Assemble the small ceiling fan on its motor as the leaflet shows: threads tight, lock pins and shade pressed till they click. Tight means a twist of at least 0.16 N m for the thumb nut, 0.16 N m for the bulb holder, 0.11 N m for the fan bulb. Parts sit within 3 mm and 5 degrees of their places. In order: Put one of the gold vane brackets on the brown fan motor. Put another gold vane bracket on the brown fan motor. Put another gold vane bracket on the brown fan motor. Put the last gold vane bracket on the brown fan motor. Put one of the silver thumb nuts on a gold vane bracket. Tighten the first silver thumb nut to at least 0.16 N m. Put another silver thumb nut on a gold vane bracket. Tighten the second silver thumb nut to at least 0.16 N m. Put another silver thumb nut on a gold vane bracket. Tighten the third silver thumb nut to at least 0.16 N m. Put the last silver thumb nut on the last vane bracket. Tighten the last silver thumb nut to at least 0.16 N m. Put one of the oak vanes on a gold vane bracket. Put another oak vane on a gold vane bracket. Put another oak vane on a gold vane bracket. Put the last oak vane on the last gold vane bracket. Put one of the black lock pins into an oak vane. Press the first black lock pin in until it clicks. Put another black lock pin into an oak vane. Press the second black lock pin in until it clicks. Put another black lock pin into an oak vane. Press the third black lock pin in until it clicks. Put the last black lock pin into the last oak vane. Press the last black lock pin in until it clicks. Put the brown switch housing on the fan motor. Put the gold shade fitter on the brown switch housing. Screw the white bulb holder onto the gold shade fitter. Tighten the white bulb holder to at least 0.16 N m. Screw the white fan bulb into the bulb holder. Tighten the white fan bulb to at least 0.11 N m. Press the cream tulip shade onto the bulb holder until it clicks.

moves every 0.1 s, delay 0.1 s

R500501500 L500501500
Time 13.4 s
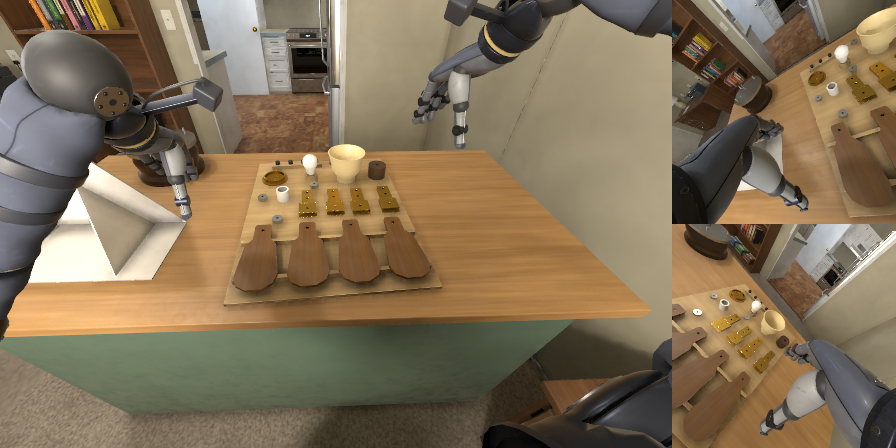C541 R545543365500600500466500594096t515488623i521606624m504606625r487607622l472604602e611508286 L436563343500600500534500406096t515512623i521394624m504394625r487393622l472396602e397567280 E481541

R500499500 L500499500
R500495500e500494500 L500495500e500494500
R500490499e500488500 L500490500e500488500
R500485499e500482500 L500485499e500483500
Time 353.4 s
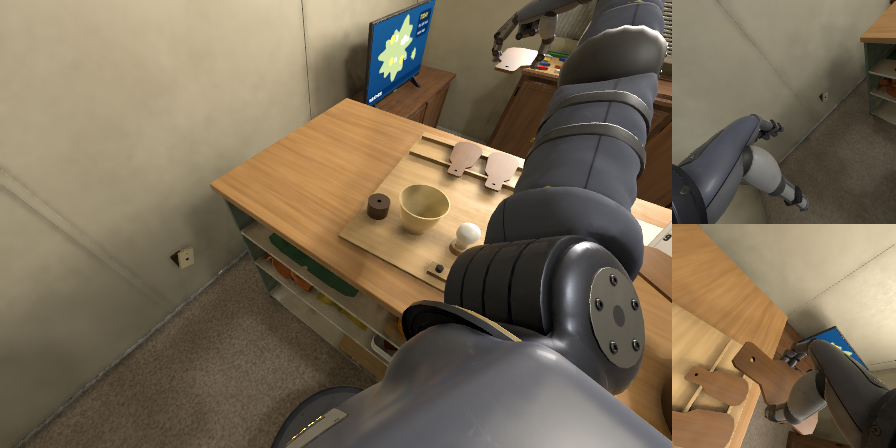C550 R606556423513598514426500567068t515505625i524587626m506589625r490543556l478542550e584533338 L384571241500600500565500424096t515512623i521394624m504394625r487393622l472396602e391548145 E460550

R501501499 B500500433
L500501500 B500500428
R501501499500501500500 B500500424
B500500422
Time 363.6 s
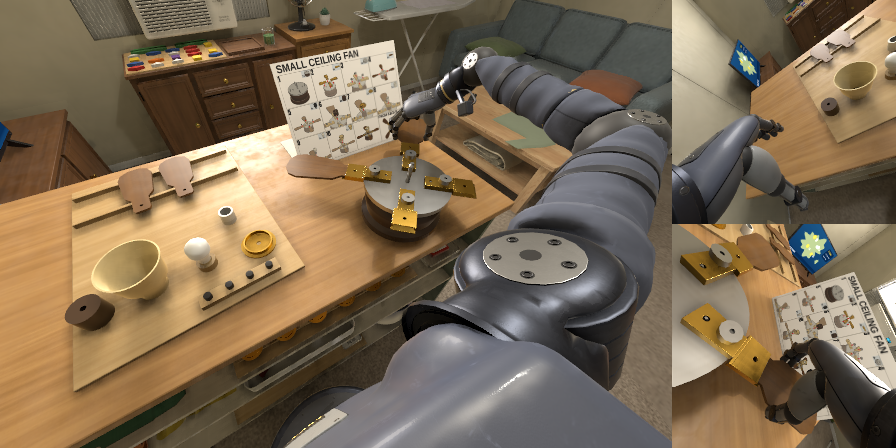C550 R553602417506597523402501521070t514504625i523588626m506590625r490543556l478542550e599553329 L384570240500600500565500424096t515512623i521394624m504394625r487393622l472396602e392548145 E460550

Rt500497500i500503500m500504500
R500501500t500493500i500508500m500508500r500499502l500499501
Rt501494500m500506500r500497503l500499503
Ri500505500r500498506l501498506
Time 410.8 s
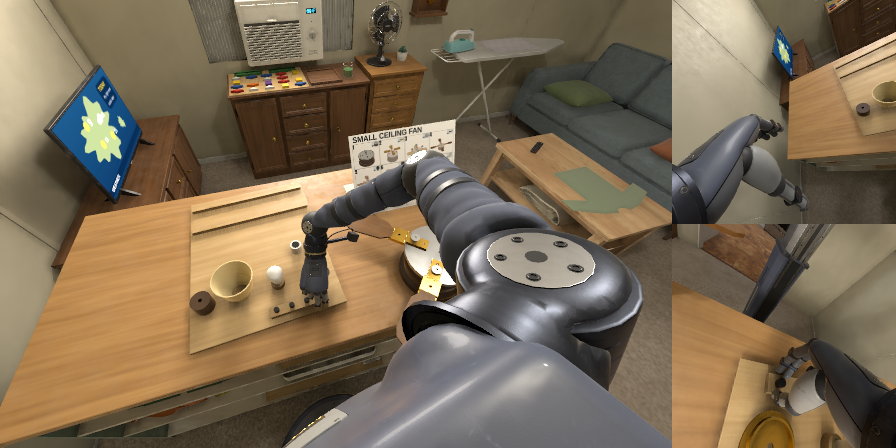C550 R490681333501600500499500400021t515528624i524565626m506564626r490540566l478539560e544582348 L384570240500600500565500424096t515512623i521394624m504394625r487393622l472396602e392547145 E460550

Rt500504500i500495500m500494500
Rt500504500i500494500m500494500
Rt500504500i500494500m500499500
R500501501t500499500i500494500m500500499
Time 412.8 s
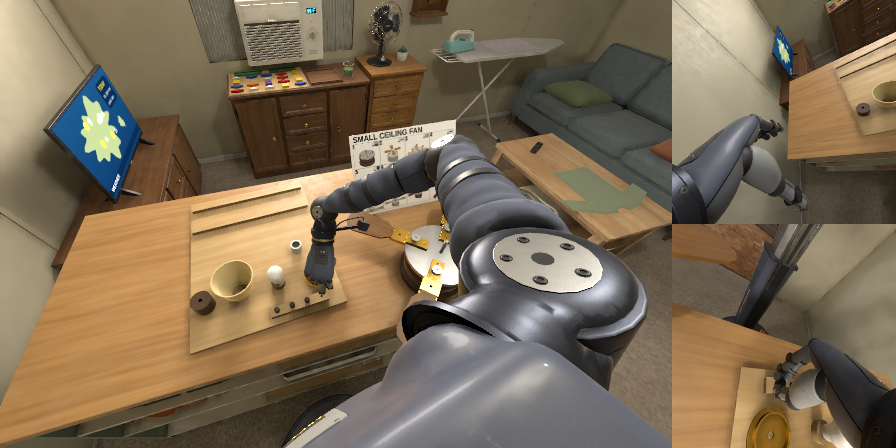C550 R496668337500600500485500401006t515535624i524553625m506558626r490541557l478541552e557573350 L384570240500600500565500424096t515512623i521394624m504394625r487393622l472396602e392548145 E460550

R545479529500529500500t500518494i498494498r499502499
R545481529500530500500t500516495i499495498m499489495
R545481529500531500500t500514496i499496499m499490495
R545482529500531500500t500513496
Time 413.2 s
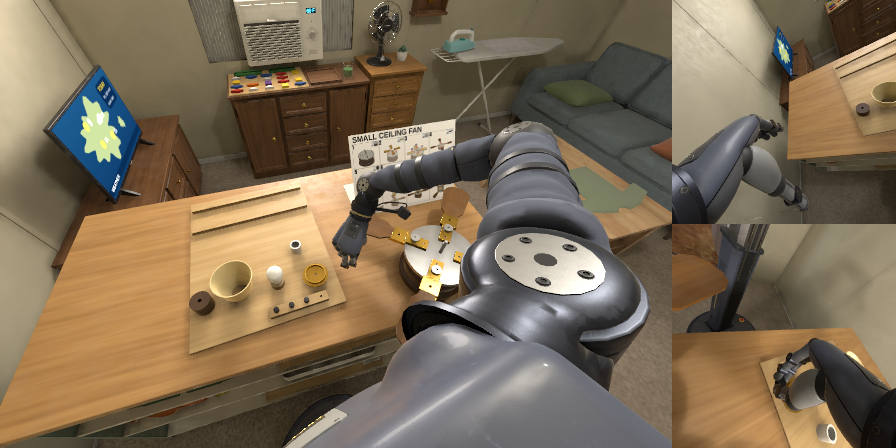C550 R514658349500600500445500417005t515535624i523553625m507558626r490543556l478542551e581564342 L384570240500600500565500424096t515512623i521394624m504394625r487393622l472396602e392547145 E460550

R546484530500531500500
R547487530500531500500
R546490530500530500500
R542494527500528500500i499497498
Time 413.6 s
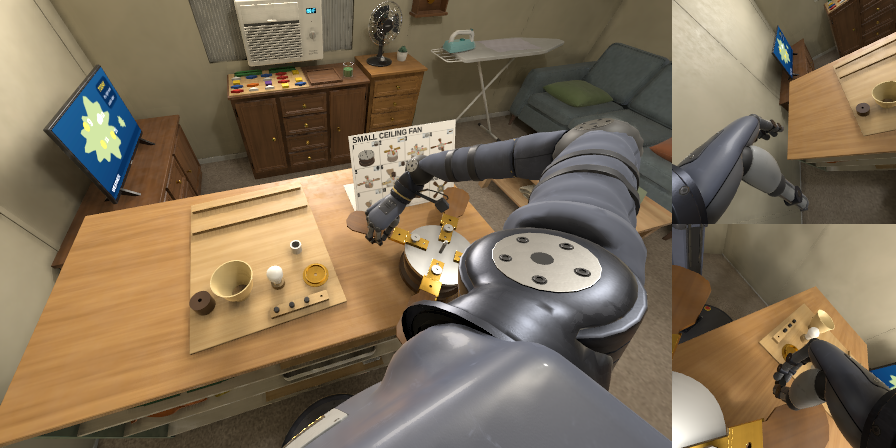C550 R535650362500600500413500451006t515535625i523553625m507558626r490543556l478542551e597557331 L384570240500600500565500424096t515512623i521394624m504394625r487393622l472396602e392547145 E460550

R530502520500520500500
R518508512500512500500
R508508506500506500500
R504505504500503500500
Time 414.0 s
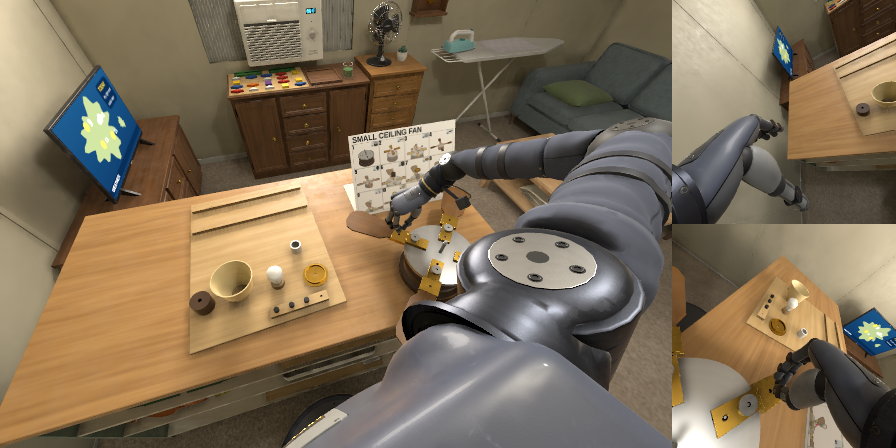C550 R548650371500600499402500481006t515535624i523553625m507558626r490543556l478542551e602554326 L384570240500600500565500424096t515512623i521394624m504394625r487393622l472396602e392548145 E460550

hold
hold
R500501499501500499500
hold
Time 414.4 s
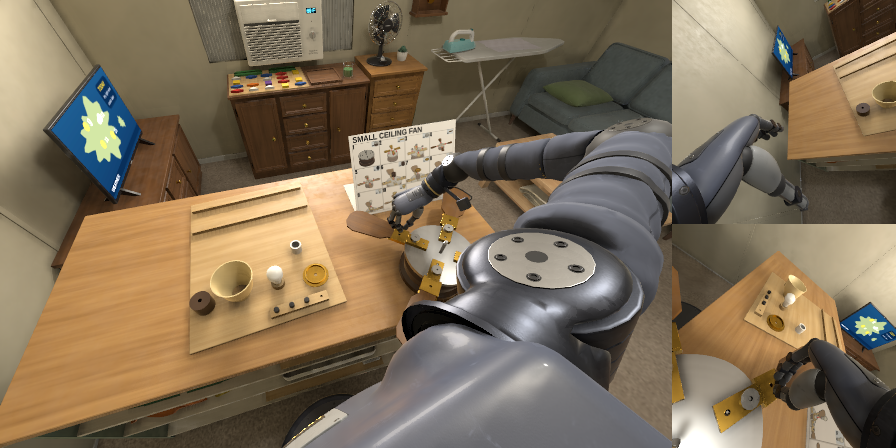C550 R550651372500600499401499483006t515535624i523553625m507558626r490543556l478542551e602555326 L384570240500600500565500424096t515512623i521394624m504394625r487393622l472396602e392548145 E460550

R500501500500500500500t499513496i500497500m499489495
hold
hold
hold
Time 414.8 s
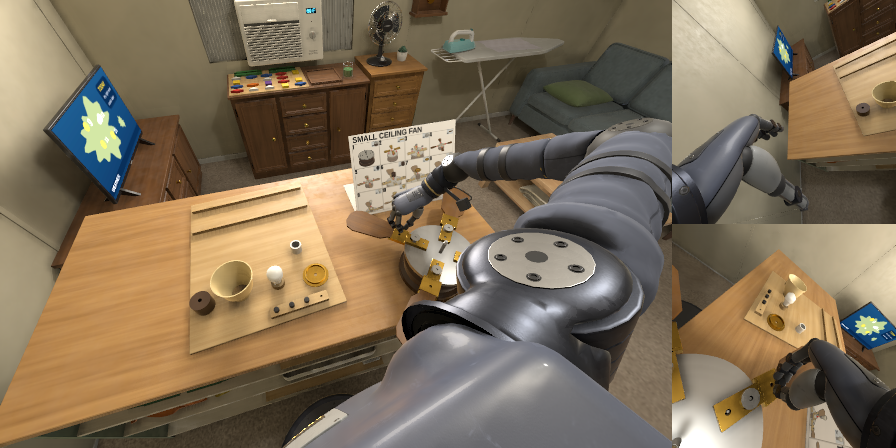C550 R550651372500600500401500484006t515535625i524553625m506558626r490543556l478542551e602554326 L384570240500600500565500424096t515512623i521394624m504394625r487393622l472396602e392548145 E460550

R500505499
R499509498t499514495m499488494
R499511499
R500511500
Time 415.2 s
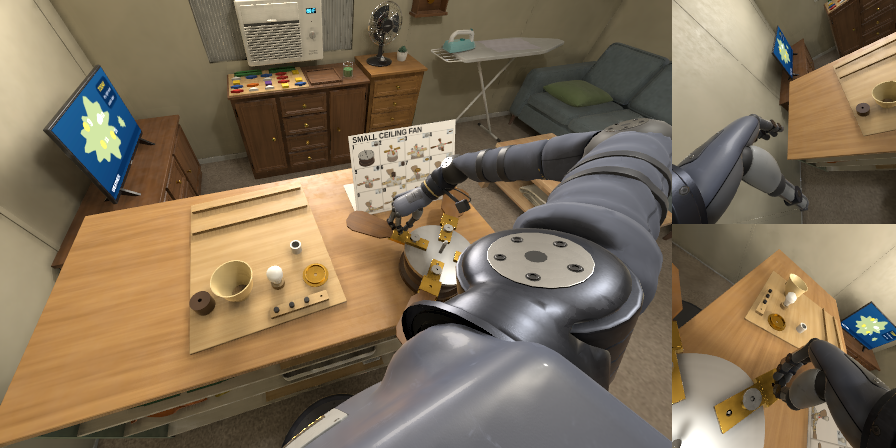C550 R549652372500600500401500484006t515535624i524553625m506558626r490543556l478542551e602555327 L384570240500600500565500424096t515512623i521394624m504394625r487393622l472396602e392548145 E460550

hold
Rt499516494i499497498
Rt500517494i499496498m500487493
Rt500518494m500486493
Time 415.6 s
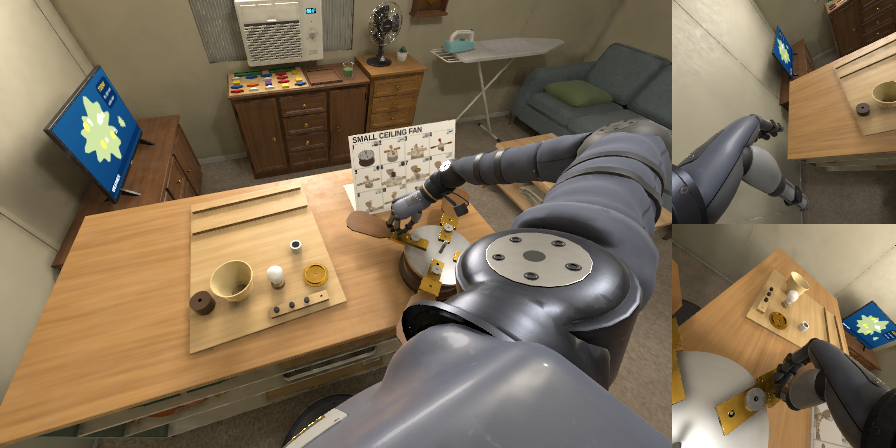C550 R549655372500600500401500484005t515536624i524553625m506558626r490543556l478542551e601556328 L384570240500600500565500424096t515512623i521394624m504394625r487393622l472396602e392548145 E460550

R500503501
R500505500
R500507500t499514495i499497499m499489495
Rt500505499i500499500m500496499
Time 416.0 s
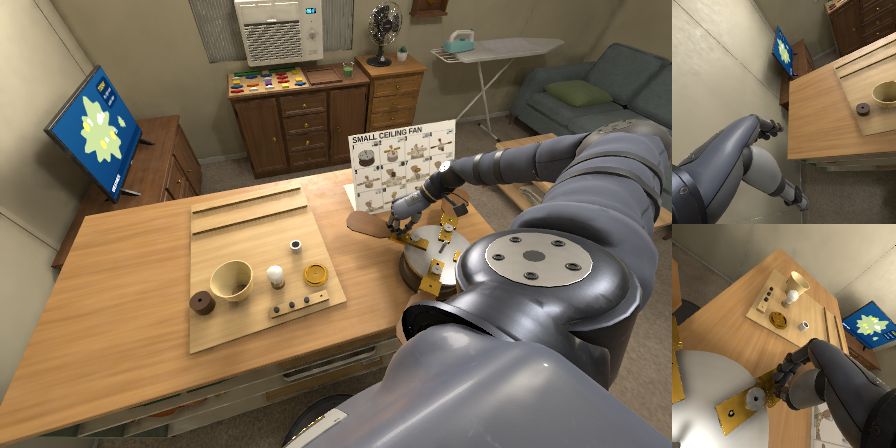C550 R549655372500600500401500484005t515535624i524552625m507558626r490543556l478542551e601556328 L384570240500600500565500424096t515512623i521394624m504394625r487393622l472396602e392548145 E460550

Rt500499500i500501500m500501500
Rt500498500i500503500m500502500
Rt500497500i500504500m500503500
Rt500497500i500505500m500504500
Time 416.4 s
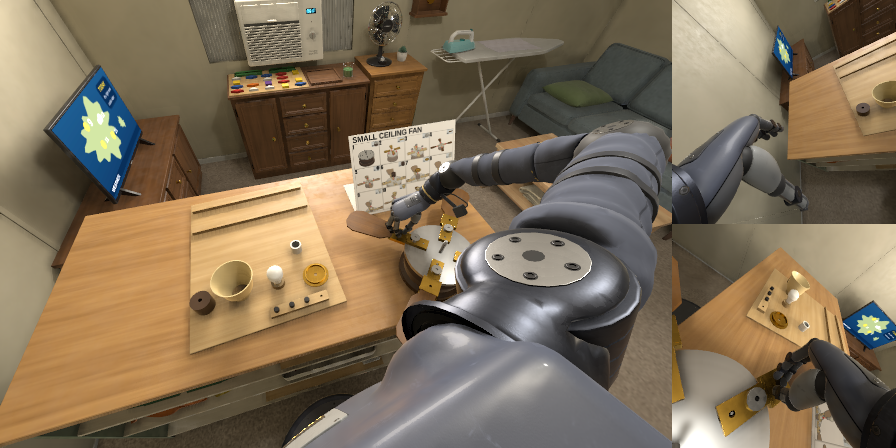C550 R549656372500600500401500483010t515533625i524555625m506560626r490543556l478542551e600556328 L384570240500600500565500424096t515512623i521394624m504394625r487393622l472396602e392547145 E460550

Rt500492500i500512500m500508500r500498504l500498504
Rt500491500i500511500m500508500r500499504l500499503
Rt500492499i500507500m500507499r500498507l501498506
R500502500t500498500m500501500r500499504l501500503
